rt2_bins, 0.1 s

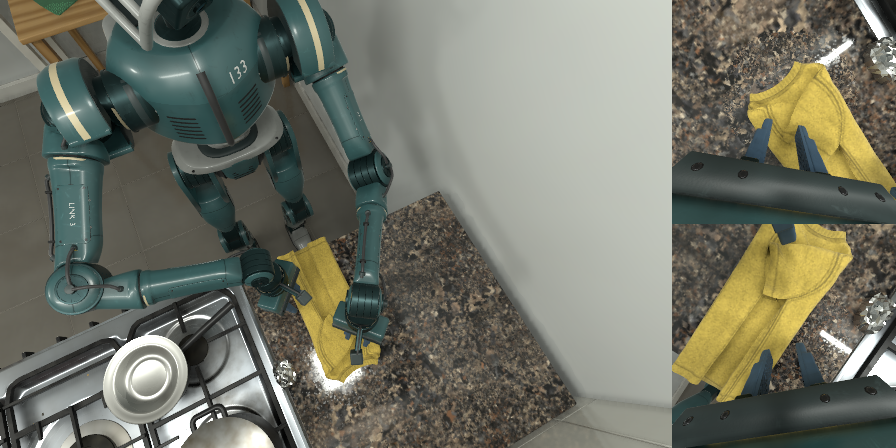R 466 -16 198, 26 18 -95, 73 -68 7, 33. L 608 80 199, 23 -11 -97, -73 -67 -10, 33. Base. Camera 633 -5 1124, -30 17 -94, 44 90 2

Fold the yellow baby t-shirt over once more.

0 136 126 129 128 127 142 178 127 128 128 131 128 115 178 128 128 128
